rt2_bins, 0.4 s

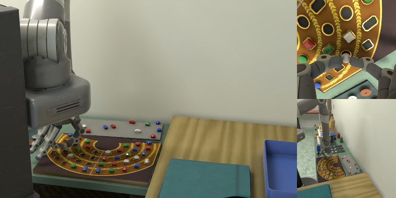R 309 296 42, 0 0 -100, -99 10 0, 12, tips 0 -20 158, 30 118 163, 0 16 160, -30 118 163. Base. Camera -590 -1088 892, 64 67 -37, 73 -68 2

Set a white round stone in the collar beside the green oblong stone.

0 128 128 118 128 128 128 239 128 128 128 128 128 128 128 128 128 128 128 128 128 128 128
